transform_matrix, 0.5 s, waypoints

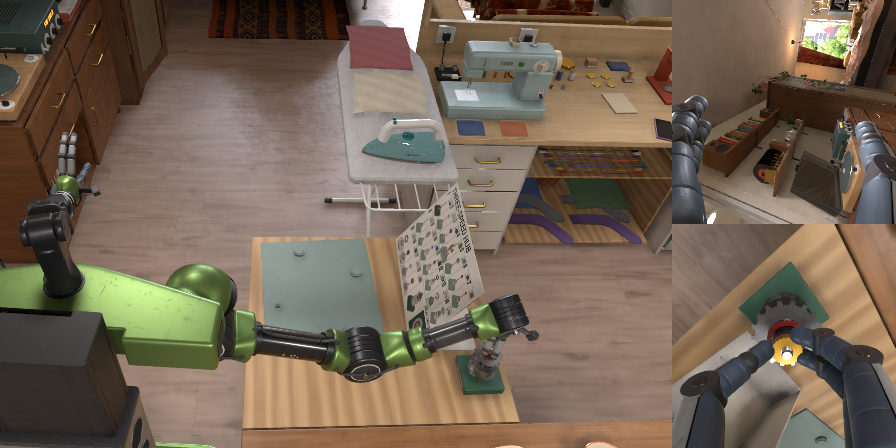R 253 -912 899, -1 0 -100, -89 46 1, 16, tips 0 -17 145, 12 14 146, -12 18 147. L 643 219 1121, 95 0 32, 32 0 -95, 126, tips 0 75 145, 12 -74 147, -12 -74 147. Base. Camera -622 -440 2203, 70 -3 -71, 3 -100 7
right matrix: -0.463 -0.886 -0.008 0.253 -0.886 0.463 0.004 -0.912 0.000 0.009 -1.000 0.899; gripper: 0.016; thumb: 0.000 -0.017 0.145; index: 0.012 0.014 0.146; middle: -0.012 0.018 0.147
left matrix: -0.001 0.320 0.948 0.643 -1.000 0.001 -0.001 0.219 -0.001 -0.948 0.320 1.121; gripper: 0.126; thumb: 0.000 0.075 0.145; index: 0.012 -0.074 0.147; middle: -0.012 -0.074 0.147
base: 0.000 0.000 0.000

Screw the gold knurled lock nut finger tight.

right matrix: -0.823 -0.569 0.001 0.253 -0.569 0.823 0.003 -0.910 -0.003 0.002 -1.000 0.899; gripper: 0.001; thumb: 0.000 0.003 0.137; index: 0.012 0.002 0.141; middle: -0.012 0.002 0.141
left matrix: -0.001 0.320 0.947 0.643 -1.000 -0.001 -0.001 0.220 0.001 -0.947 0.320 1.121
